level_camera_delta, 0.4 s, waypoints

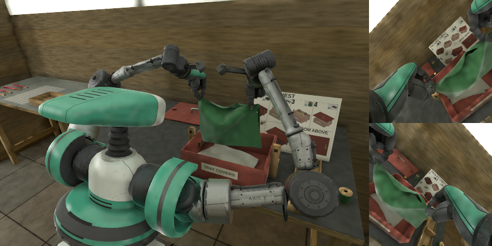R 215 324 722, 5 99 15, 31 -16 94, 0, tips 16 43 123, 16 59 124, 6 44 65, -10 42 58, -22 41 52. L 43 322 821, 10 99 13, -62 16 -77, 0, tips 15 -39 123, 16 -54 124, 7 -44 66, -10 -42 58, -21 -41 53. Base. Camera 1499, -3 47 88, 100 6 0

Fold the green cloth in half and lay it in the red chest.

R499514500t500501500i500498499m500500499r500500500l500500500 L498514499t500497499i500503499m500500500r500499500l500500500 B500500500
